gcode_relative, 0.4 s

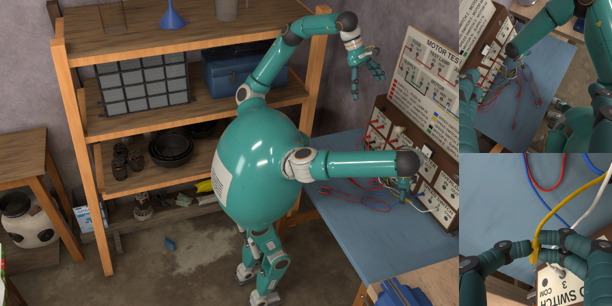R 485 -333 99, 13 -20 -97, 76 65 -4, 4, tips 0 -12 129, 12 9 131, -12 10 131. L 284 -174 611, 26 -46 -85, -93 -34 -11, 126, tips 0 75 145, 12 -74 147, -12 -74 147. Base. Camera -621 -1097 1350, 29 70 -66, 92 -38 0

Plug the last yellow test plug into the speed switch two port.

T1 G91 G1 X46.7 Y-16.7 Z-19.9 A-4.4 B-2.1 C37.3 S0.0
